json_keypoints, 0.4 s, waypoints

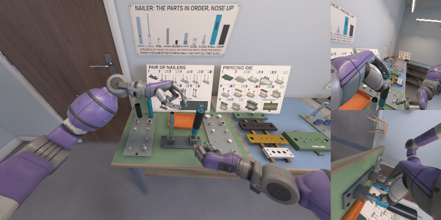R 434 -89 885, 87 37 -34, -39 92 0, 18, tips 15 24 124, 15 70 126, 6 44 74, -10 40 66. L 486 13 1045, -33 -78 -54, -72 57 -39, 9, tips 16 -37 122, 23 -61 124, 6 -61 123, -10 -40 64. Base. Head 10 42. Camera 177 14 1295, 73 13 -67, 17 -99 0
{"right": {"points": [330.3, -133.4, 925.4, 441.8, -106.7, 885.0, 426.8, -71.8, 884.8], "thumb": [15.1, 23.9, 124.2], "index": [15.4, 69.8, 125.8], "middle": [6.1, 43.8, 73.9], "ring": [-10.0, 40.3, 66.0]}, "left": {"points": [525.2, 106.5, 1110.1, 475.7, 21.5, 1039.9, 496.6, 5.1, 1051.0], "thumb": [16.1, -37.0, 121.5], "index": [23.1, -60.8, 123.9], "middle": [5.8, -60.9, 123.0], "ring": [-10.0, -40.2, 64.4]}, "base": [0.0, 0.0, 0.000], "head": [0.173, 0.733]}

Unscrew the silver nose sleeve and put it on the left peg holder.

{"right": {"points": [330.3, -133.4, 925.4, 441.8, -106.8, 885.0, 426.7, -71.5, 884.9], "thumb": [14.9, 24.0, 124.2], "index": [15.3, 69.5, 125.8], "middle": [5.9, 44.1, 73.7], "ring": [-9.9, 40.3, 66.1]}, "left": {"points": [528.1, 85.3, 1135.5, 479.4, 41.2, 1032.7, 498.0, 4.4, 1049.3], "thumb": [14.7, -26.9, 124.0], "index": [23.3, -66.4, 125.6], "middle": [6.4, -67.2, 125.2], "ring": [-10.2, -40.2, 66.2]}, "base": [-0.1, 0.0, 0.000]}
